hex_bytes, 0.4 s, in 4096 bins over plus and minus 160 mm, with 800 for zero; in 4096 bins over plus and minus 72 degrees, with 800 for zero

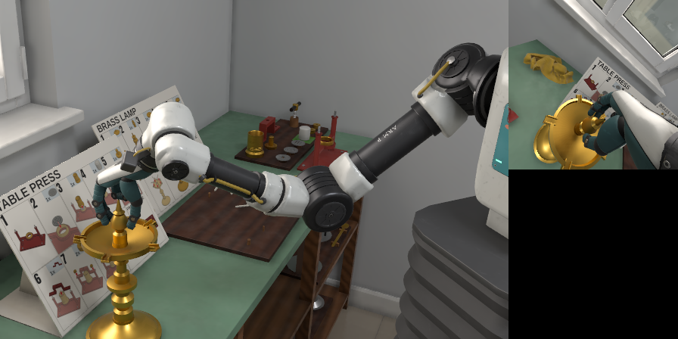R -220 569 995, 0 100 0, -92 0 40, 34, tips 14 22 124, 24 71 126, 6 71 125, -10 40 66, -21 39 59. Base. Camera 834, 2 41 91, 100 -5 0

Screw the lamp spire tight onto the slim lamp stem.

8087EB801800800800C0381683980C8007B680080079180B800800800800800800800800800
